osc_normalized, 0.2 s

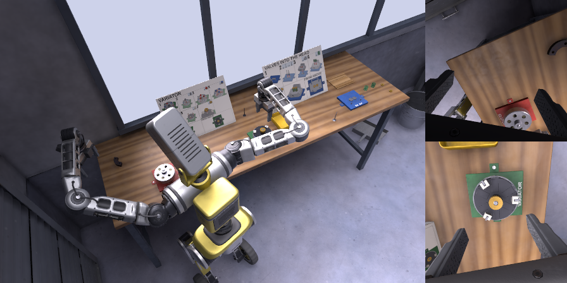R 174 -544 202, 0 0 -100, -99 12 0, 80. L 471 308 286, 0 0 -100, 61 -80 0, 110. Base. Camera -576 327 1371, 53 -36 -77, -65 -75 -9

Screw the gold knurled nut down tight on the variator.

done
